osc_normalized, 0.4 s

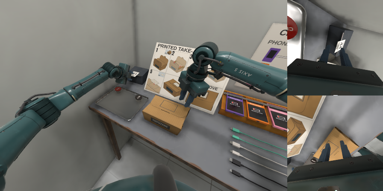R 497 -114 124, 3 7 -100, -89 -45 -6, 32. L 734 184 85, 78 -25 -58, 56 -16 81, 32. Base. Head 8 40. Camera 113 12 460, 76 11 -64, 14 -99 0

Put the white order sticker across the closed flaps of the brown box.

[0.000, 0.000, 0.000, 0.000, 0.000, 0.000, 0.41, 0.114, -0.040, 0.012, 0.003, 0.006, -0.019, 0.42, 0.000, 0.000, 0.000, 0.000, 0.000]
